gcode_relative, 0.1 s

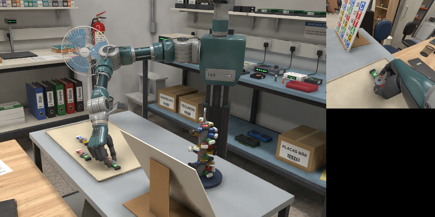R 581 -327 870, 2 42 -91, 100 -3 1, 17, tips 15 25 124, 15 70 125, 7 43 74, -10 40 66, -21 39 59. Base. Camera 1581 106 1457, -92 -22 -33, -24 97 2

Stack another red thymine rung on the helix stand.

G91 G1 X0.0 Y0.0 Z0.0 A0.0 B0.0 C0.0 S9.6
M100 (thumb) 0.1 2.9 0.0
M100 (index) 0.1 -2.7 0.1
